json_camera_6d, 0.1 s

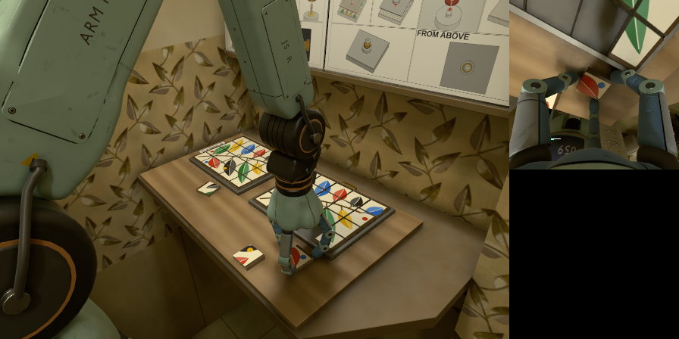R 78 156 633, 9 85 51, 58 37 -72, 56, tips 0 -36 147, 31 18 146, -31 18 146. Base. Camera 1294, -9 -85 -51
{"arm": {"position": [0.078, 0.156, 0.633], "rotation": [0.808, -0.363, 0.464, 0.582, 0.371, -0.724], "gripper": 0.056, "thumb": [0.000, -0.036, 0.147], "index": [0.031, 0.018, 0.146], "middle": [-0.031, 0.018, 0.146]}, "base": [0.000, 0.000, 0.000]}

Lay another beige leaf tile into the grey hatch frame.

{"arm": {"position": [0.078, 0.159, 0.635], "rotation": [0.808, -0.364, 0.464, 0.582, 0.371, -0.723], "gripper": 0.056, "thumb": [0.000, -0.036, 0.147], "index": [0.032, 0.018, 0.146], "middle": [-0.031, 0.018, 0.146]}, "base": [0.000, 0.000, 0.000]}
